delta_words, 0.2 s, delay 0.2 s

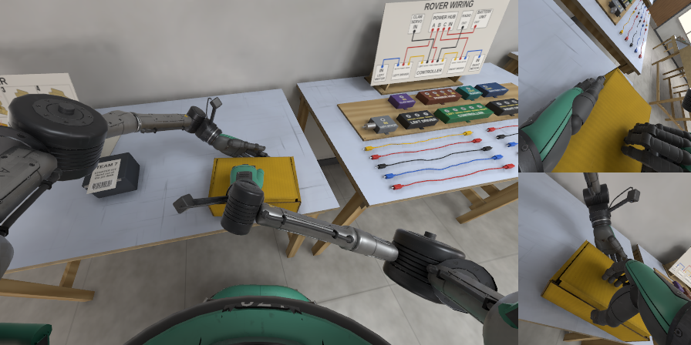R -46 445 264, 0 99 15, -4 -15 99, 62, tips 15 9 124, 21 86 125, 4 88 125, -12 86 121, -27 88 109. L -33 463 357, 43 30 -85, -70 -49 -52, 30, tips 56 -104 74, 27 -144 97, 5 -153 102, -18 -142 101, -40 -123 86. Base. Head 1 48. Camera 1327, 0 80 60, 100 0 0

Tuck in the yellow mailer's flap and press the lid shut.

R down 11 near 5 tipnear 4 close 1t500499500i500500500m500496500r500500500l500501500 L right 0 close 1t500500500i500501500m500500500r500497496l500499498 B500500500
